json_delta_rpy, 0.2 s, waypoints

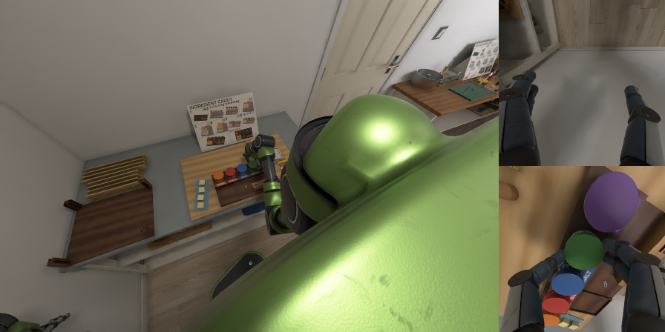R 471 -462 78, -2 0 -100, -99 -11 2, 50, tips 0 -31 144, 12 36 146, -12 36 146. L 405 531 83, 11 8 -99, -86 50 -6, 126, tips 0 75 145, 12 -74 147, -12 -74 147. Base. Head -45 55. Camera 81 -47 872, 41 -40 -82, -70 -71 0

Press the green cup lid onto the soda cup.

{"right": {"position": {"x": -1.2, "y": 0.1, "z": -2.4}, "rotation": {"roll": 0.3, "pitch": 0.0, "yaw": 0.0}, "grip": 0.28, "thumb": {"thumb_x": 0.0, "thumb_y": 29.6, "thumb_z": -10.6}, "index": {"index_x": 0.0, "index_y": -27.8, "index_z": -6.7}, "middle": {"middle_x": 0.0, "middle_y": -27.7, "middle_z": -6.7}}, "left": {"position": {"x": 1.5, "y": -1.4, "z": 0.4}, "rotation": {"roll": 0.3, "pitch": -0.3, "yaw": 0.3}}, "base": {"forward": 0.0, "left": 0.3, "turn_left": 0.0}}
